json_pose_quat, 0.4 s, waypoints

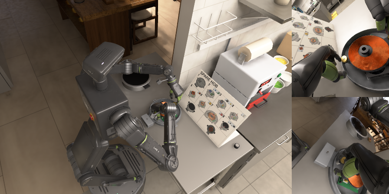R 321 -64 57, 1 0 -100, 1 100 0, 21, tips 15 21 124, 15 71 125, 6 43 75, -10 40 66, -22 39 60. L 511 -19 62, 0 0 -100, -17 99 0, 22, tips 15 -21 124, 15 -72 125, 7 -44 74, -10 -41 66, -21 -39 59. Base. Camera -174 -710 1205, 35 54 -76, 85 -52 2
{"right": {"position": [0.321, -0.064, 0.057], "rotation": [0.005, 0.003, 1.000, 0.002], "gripper": 0.021, "thumb": [0.015, 0.021, 0.124], "index": [0.015, 0.071, 0.125], "middle": [0.006, 0.043, 0.075], "ring": [-0.010, 0.040, 0.066], "little": [-0.022, 0.039, 0.060]}, "left": {"position": [0.511, -0.019, 0.062], "rotation": [0.002, -0.085, 0.996, -0.001], "gripper": 0.022, "thumb": [0.015, -0.021, 0.124], "index": [0.015, -0.072, 0.125], "middle": [0.007, -0.044, 0.074], "ring": [-0.010, -0.041, 0.066], "little": [-0.021, -0.039, 0.059]}, "base": [0.000, 0.000, 0.000]}

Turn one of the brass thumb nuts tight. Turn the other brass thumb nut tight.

{"right": {"position": [0.347, -0.061, 0.057], "rotation": [0.004, 0.003, 1.000, 0.002], "thumb": [0.015, 0.020, 0.124], "index": [0.015, 0.072, 0.125], "middle": [0.006, 0.043, 0.073], "ring": [-0.010, 0.040, 0.065], "little": [-0.021, 0.039, 0.059]}, "left": {"position": [0.489, -0.024, 0.060], "rotation": [0.002, -0.083, 0.997, -0.004], "gripper": 0.021, "ring": [-0.010, -0.041, 0.065]}}
